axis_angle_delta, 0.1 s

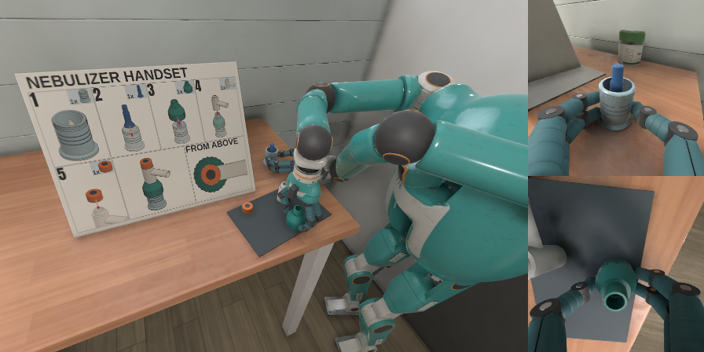R 449 15 27, 0 -1 -100, -61 79 -1, 46, tips 0 -33 146, 12 31 147, -12 29 147. L 474 -251 26, 77 -58 -25, -60 -80 0, 35, tips 0 26 144, 12 -26 146, -12 -25 146. Base. Camera 606 421 520, -12 -75 -65, -99 10 7

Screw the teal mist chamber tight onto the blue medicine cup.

right position: 0.0 0.0 0.0; gripper: 2.8; thumb: 0.0 3.2 -1.2; index: 0.0 -2.4 -0.7; middle: 0.0 -2.2 -0.7
left gripper: 2.0; thumb: 0.0 -3.1 -1.4; index: 0.0 2.7 -0.9; middle: 0.0 2.5 -0.9
base: 0.0 0.0 0.0
